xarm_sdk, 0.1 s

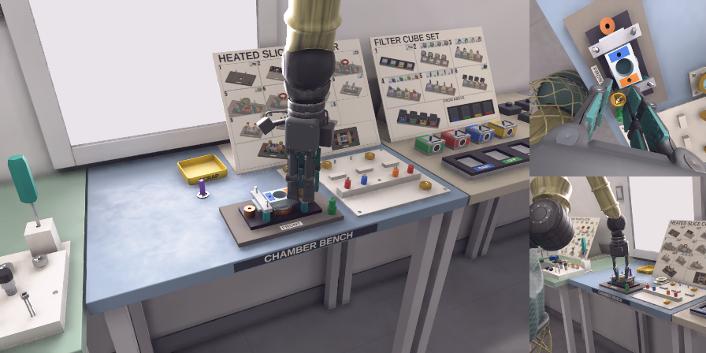R 550 -298 70, 1 0 -100, 19 -98 0, 29. Base. Camera 298 285 440, 44 -76 -48, -87 -49 -2
arm.set_servo_cartesian([549.6, -298.1, 70.1, -179.8, -0.4, 10.7])
arm.set_gripper_position(219)
base.move(0.0, 0.0, 0.0)

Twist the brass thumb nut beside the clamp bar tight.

arm.set_servo_cartesian([548.8, -297.9, 69.9, -179.8, -0.4, 23.2])
base.move(-0.1, 0.0, 0.0)
